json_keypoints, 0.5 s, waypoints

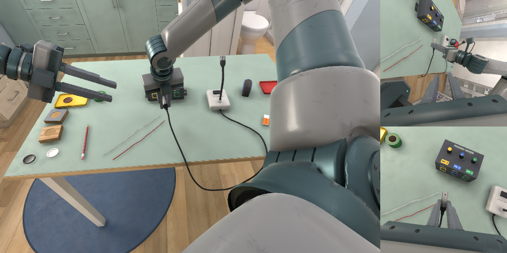R 588 -391 895, 25 -15 -96, -43 -90 3, 18. L 567 -201 1072, -43 -73 -53, -6 -57 82, 30. Camera 112 -58 1397, 48 -47 -74, -70 -71 0
{"right": {"points": [558.2, -373.6, 1009.6, 596.3, -374.4, 894.3, 579.9, -408.4, 895.3]}, "left": {"points": [618.4, -113.2, 1136.2, 565.2, -214.7, 1092.7, 568.1, -186.3, 1051.6]}}

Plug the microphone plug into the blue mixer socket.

{"right": {"points": [613.1, -409.2, 959.0, 642.8, -420.0, 842.8, 630.1, -435.5, 842.7]}, "left": {"points": [618.9, -112.0, 1135.1, 565.5, -213.6, 1092.1, 568.4, -185.4, 1050.9]}}
